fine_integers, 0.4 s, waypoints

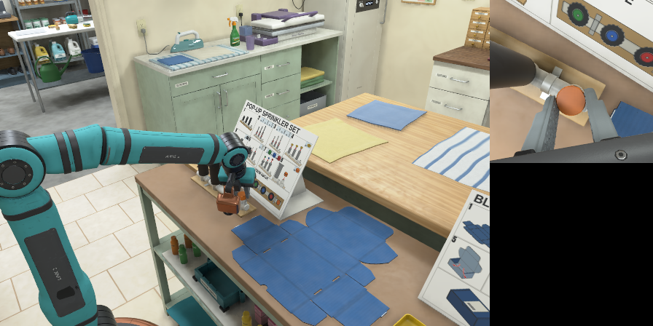R 582 -211 68, 35 10 -93, 29 -96 1, 31. Base. Camera -327 -784 793, 74 45 -49, 50 -87 -4
58188,-21103,6801,-30112,-4508,-5707,3060,0,0,0

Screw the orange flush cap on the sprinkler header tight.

58129,-20944,6757,-30919,-67,-5886,1849,4,-7,-1
